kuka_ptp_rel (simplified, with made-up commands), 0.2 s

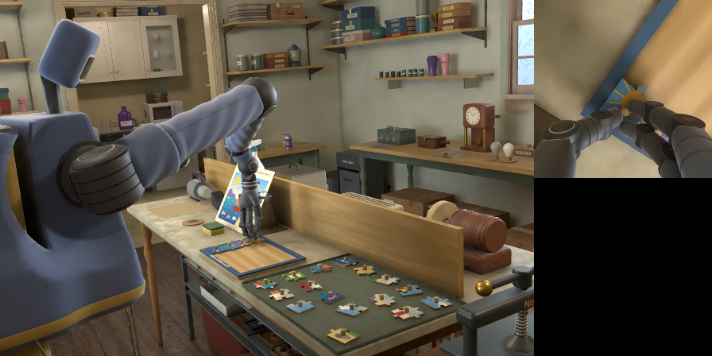R joints 106 -10 -124 72 -60 27 -28, 801 241 44, -2 -2 -100, -92 -39 2, 0, tips 0 -12 177, 15 14 178, -15 6 177. Torso joints 640. Base. Camera -372 -1386 656, 60 78 -20, 78 -62 -8

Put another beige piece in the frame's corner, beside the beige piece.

PTP_REL {A1 -0.32, A2 -0.13, A3 -0.15, A4 -0.29, A5 0.11, A6 -0.13, A7 -0.09}
GRIP(0.3)
